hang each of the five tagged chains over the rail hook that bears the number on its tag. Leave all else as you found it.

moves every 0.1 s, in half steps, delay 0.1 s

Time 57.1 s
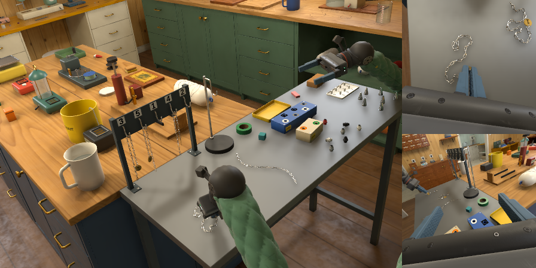C532 R580650571404519478477498597110e723714629 L486690451479587545590500543005e548717339

L487390511500496500500
L487384513501494502500
L486384512501490502500
L486382512503488501500
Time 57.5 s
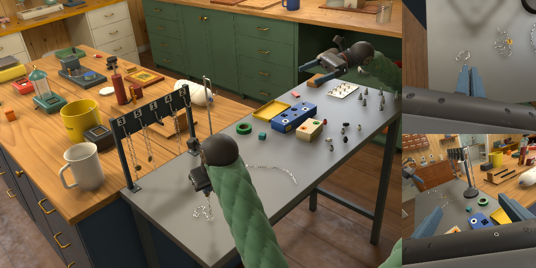C532 R580650571404519478477498597110e723714629 L483670453477586545589500546005e540703340

L488384512503488501500
L493388517504488503500
L495388525502486504500
L499400543501486502500
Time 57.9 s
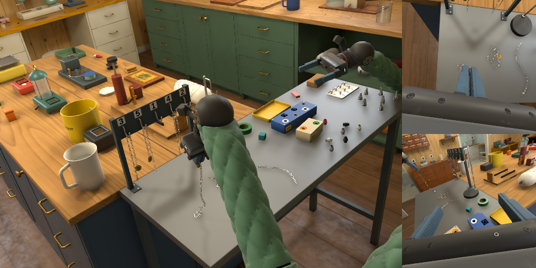C532 R580650571404519478477498597110e723714629 L480647457472586544584500554005e534679340

L504412563501486502500
L510428582504486503500
L513446594504486503500e502352535
L513462603504486503500
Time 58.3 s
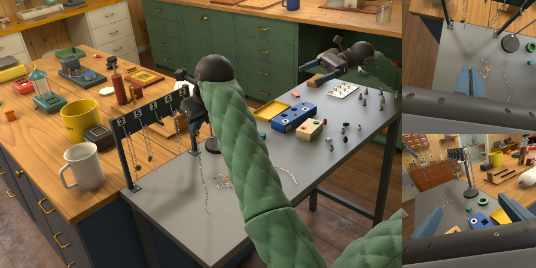C532 R580650571404519478477498597110e723714629 L480631470467585541578501562005e534647341

L514474609503486501500
L514482609503486501500
R504496498 L513484612504486503500
L510488611504488503500e496402591
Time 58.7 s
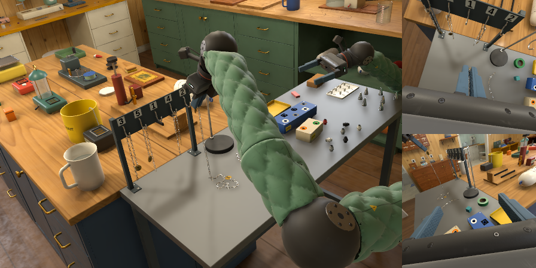C532 R580651571404519478477498597110e723714629 L482625496461584538570501571005e535612357

L506490611504490503500e494412601
L501494611503490501500e493420608
L497494606503492501500
L491496598503494501500
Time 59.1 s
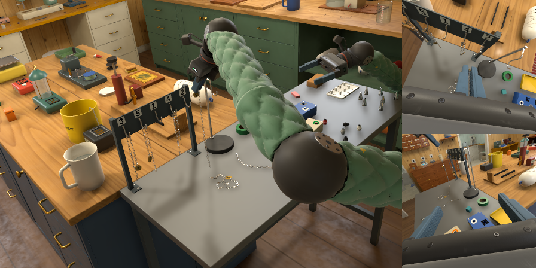C532 R580650571404519478477498597110e723714629 L482624516458583536565500576005e534599371

L487498587501496502500
L483498573
L480498559e488486575
L479496544e486496561
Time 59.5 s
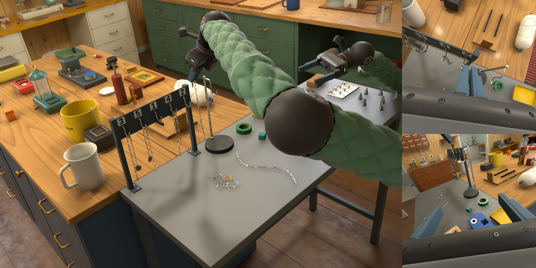C532 R580650571404519478477498597110e723714629 L477624535457583535564500577004e534588393

L483496533
L490496521
L495496513
hold
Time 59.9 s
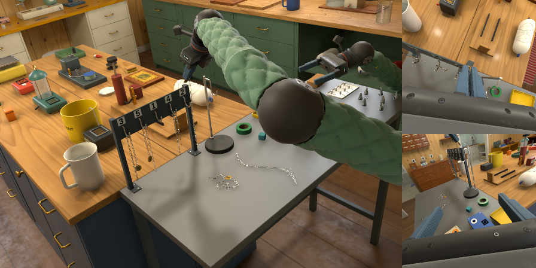C532 R580650571404519478477498597110e723714629 L474624540457583535564500577004e533587398

hold
hold
hold
L503496501
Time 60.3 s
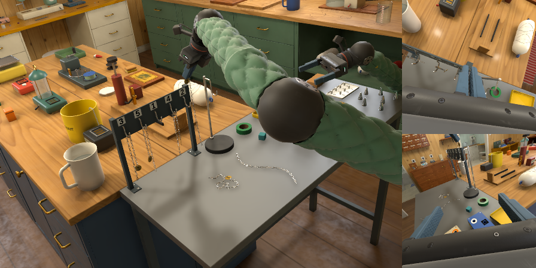C532 R580650571404519478477498597110e723714629 L474624540457583535564500577004e533587398

hold
hold
L504496498
hold
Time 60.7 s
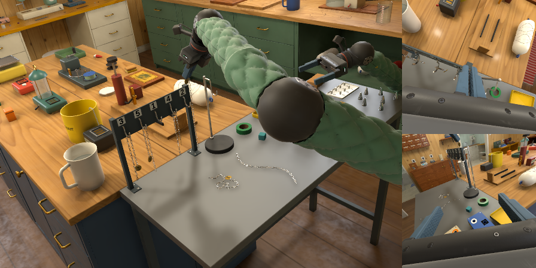C532 R580650571404519478477498597110e723714629 L474624540457583535564500577004e533587399

hold
hold
hold
hold
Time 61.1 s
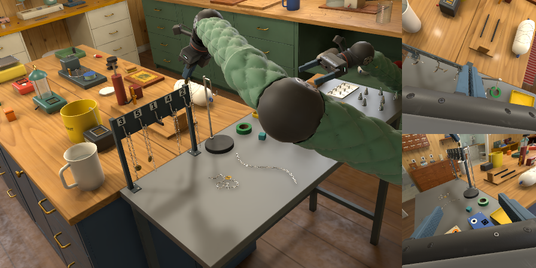C532 R580650571404519478477498597110e723714629 L474624540457583535564500577004e533587398

hold
hold
hold
hold
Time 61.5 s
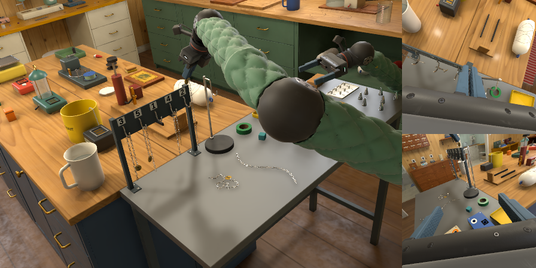C532 R580650571404519478477498597110e723714629 L474624540457583535564500577004e533587398

hold
hold
hold
hold
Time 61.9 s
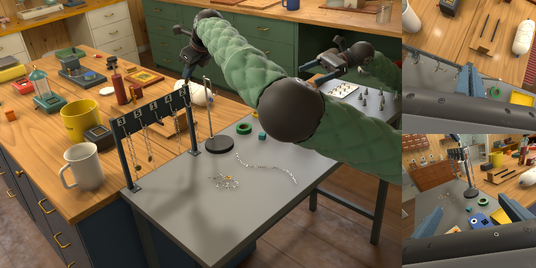C532 R580650571404519478477498597110e723714629 L474624540457583535564500577004e533587398

hold
hold
hold
hold
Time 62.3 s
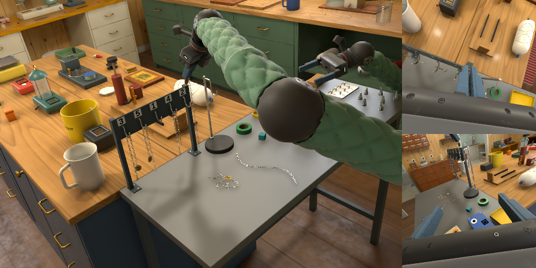C532 R580650571404519478477498597110e723714629 L474624540457583535564500577004e533587398

hold
hold
hold
hold
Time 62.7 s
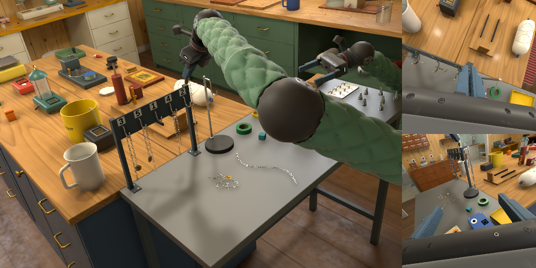C532 R580650571404519478477498597110e723714629 L474624540457583535564500577004e533587398

hold
hold
hold
hold
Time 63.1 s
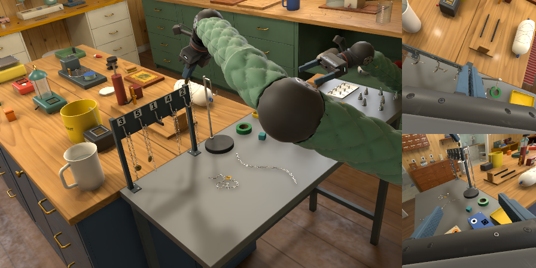C532 R580650571404519478477498597110e723714629 L474624540457583535564500577004e533587398

hold
hold
hold
hold
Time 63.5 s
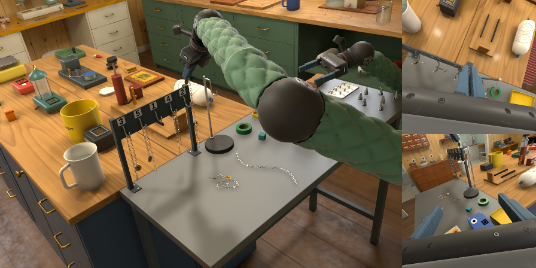C532 R580650571404519478477498597110e723714629 L474624540457583535564500577004e533587398

hold
hold
hold
hold
